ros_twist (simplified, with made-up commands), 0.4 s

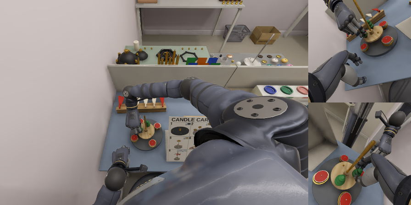R 404 -150 873, -14 -7 -99, -81 58 7, 18, tips 15 30 124, 24 63 125, 7 63 125, -10 42 56, -22 42 51. L 308 -12 849, 0 0 -100, -91 42 0, 44, tips 15 -17 125, 24 -76 126, 6 -76 125, -10 -40 66, -22 -39 59. Base. Head -35 55. Camera 109 -42 1575, 46 -33 -82, -58 -81 0

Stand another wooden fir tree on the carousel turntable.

right_twist: {linear: {x: 0.001, y: 0.002, z: -0.027}, angular: {x: -0.06, y: 0.02, z: 0.00}}
right_gripper: {position: 0.003}
right_thumb: {thumb_x: 0.000, thumb_y: 0.000, thumb_z: 0.000}
right_index: {index_x: 0.000, index_y: 0.000, index_z: 0.000}
right_middle: {middle_x: 0.000, middle_y: 0.000, middle_z: 0.000}
right_ring: {ring_x: 0.000, ring_y: 0.000, ring_z: 0.000}
right_little: {little_x: 0.000, little_y: 0.000, little_z: 0.000}
left_twist: {linear: {x: 0.000, y: 0.000, z: 0.000}, angular: {x: 0.00, y: 0.00, z: 0.00}}
left_gripper: {position: 0.045}
left_thumb: {thumb_x: 0.000, thumb_y: 0.000, thumb_z: 0.000}
left_index: {index_x: 0.000, index_y: 0.000, index_z: 0.000}
left_middle: {middle_x: 0.000, middle_y: 0.000, middle_z: 0.000}
left_ring: {ring_x: 0.000, ring_y: 0.000, ring_z: 0.000}
left_little: {little_x: 0.000, little_y: 0.000, little_z: 0.000}
cmd_vel: {linear: {x: 0.000, y: 0.000}, angular: {z: 0.000}}
head: {pan: 0.00, tilt: 0.00}
